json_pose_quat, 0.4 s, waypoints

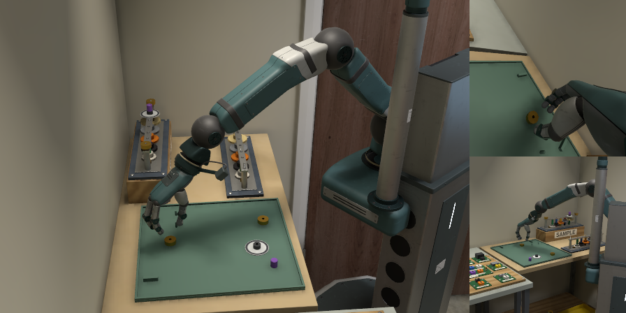R 206 646 858, 0 -1 -100, 24 97 -1, 36, tips 15 22 125, 24 72 126, 6 73 126. Base. Camera -689 1231 1641, 65 -57 -49, -66 -75 0
{"arm": {"position": [0.206, 0.646, 0.858], "rotation": [0.002, 0.118, 0.993, -0.005], "gripper": 0.036, "thumb": [0.015, 0.022, 0.125], "index": [0.024, 0.072, 0.126], "middle": [0.006, 0.073, 0.126]}, "base": [0.000, 0.000, 0.000]}

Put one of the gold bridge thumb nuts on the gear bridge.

{"arm": {"position": [0.201, 0.657, 0.845], "rotation": [0.000, 0.119, 0.993, 0.000], "index": [0.024, 0.072, 0.125]}}
